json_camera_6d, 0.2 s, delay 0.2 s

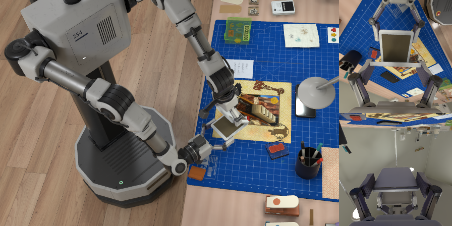R 196 63 1536, 81 -53 27, -58 -62 53, 88. L 206 4 1479, 24 50 84, -58 -62 53, 90. Camera 1448, -12 -58 -80
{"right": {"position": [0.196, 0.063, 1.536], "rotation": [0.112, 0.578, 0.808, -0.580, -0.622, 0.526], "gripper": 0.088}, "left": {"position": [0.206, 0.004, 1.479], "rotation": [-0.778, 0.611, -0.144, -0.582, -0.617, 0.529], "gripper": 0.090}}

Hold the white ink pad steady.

{"right": {"position": [0.195, 0.063, 1.535], "rotation": [0.119, 0.581, 0.805, -0.582, -0.617, 0.530], "gripper": 0.078}, "left": {"position": [0.261, -0.047, 1.479], "rotation": [-0.776, 0.616, -0.138, -0.583, -0.615, 0.531], "gripper": 0.088}}
